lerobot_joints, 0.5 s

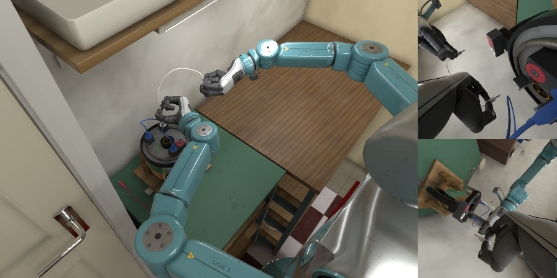R joints 91 42 -88 79 -22 31 22, 660 -93 276, 84 48 -26, -50 87 0, 0, tips 18 36 106, 19 53 108, 7 45 62. L joints 87 20 -90 89 0 -56 7, 696 50 257, 88 40 -24, -42 91 -3, 0, tips 18 -37 106, 19 -53 108, 7 -45 63. Torso joints 291. Base. Camera 180 386 911, 40 -44 -80, -73 -68 0
{"right_j1.pos": 90.8, "right_j2.pos": 41.6, "right_j3.pos": -87.6, "right_j4.pos": 78.5, "right_j5.pos": -21.9, "right_j6.pos": 31.5, "right_j7.pos": 22.3, "right_grip.pos": 0, "right_thumb_x.pos": 18.2, "right_thumb_y.pos": 35.9, "right_thumb_z.pos": 106.2, "right_index_x.pos": 19.2, "right_index_y.pos": 53.0, "right_index_z.pos": 108.0, "right_middle_x.pos": 6.8, "right_middle_y.pos": 45.1, "right_middle_z.pos": 62.3, "left_j1.pos": 87.5, "left_j2.pos": 20.1, "left_j3.pos": -89.7, "left_j4.pos": 89.0, "left_j5.pos": -0.4, "left_j6.pos": -56.0, "left_j7.pos": 7.4, "left_grip.pos": 0, "left_thumb_x.pos": 17.7, "left_thumb_y.pos": -36.7, "left_thumb_z.pos": 105.8, "left_index_x.pos": 19.1, "left_index_y.pos": -53.1, "left_index_z.pos": 108.0, "left_middle_x.pos": 6.6, "left_middle_y.pos": -44.9, "left_middle_z.pos": 63.3, "t1.pos": 291.0, "forward.pos": 0.0, "left.pos": 0.0, "turn_left.pos": 0.0}

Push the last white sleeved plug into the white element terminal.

{"right_j1.pos": 90.9, "right_j2.pos": 41.6, "right_j3.pos": -87.7, "right_j4.pos": 78.7, "right_j5.pos": -21.9, "right_j6.pos": 31.3, "right_j7.pos": 22.5, "right_grip.pos": 0, "right_thumb_x.pos": 18.3, "right_thumb_y.pos": 47.2, "right_thumb_z.pos": 100.9, "right_index_x.pos": 21.9, "right_index_y.pos": 39.3, "right_index_z.pos": 97.8, "right_middle_x.pos": 6.8, "right_middle_y.pos": 45.0, "right_middle_z.pos": 62.4, "left_j1.pos": 86.0, "left_j2.pos": 20.0, "left_j3.pos": -89.7, "left_j4.pos": 88.5, "left_j5.pos": -3.1, "left_j6.pos": -55.6, "left_j7.pos": 8.6, "left_grip.pos": 0, "left_thumb_x.pos": 19.4, "left_thumb_y.pos": -50.6, "left_thumb_z.pos": 97.6, "left_index_x.pos": 21.9, "left_index_y.pos": -39.2, "left_index_z.pos": 98.7, "left_middle_x.pos": 6.6, "left_middle_y.pos": -44.9, "left_middle_z.pos": 63.2, "t1.pos": 291.0, "forward.pos": 0.0, "left.pos": 0.1, "turn_left.pos": 0.0}
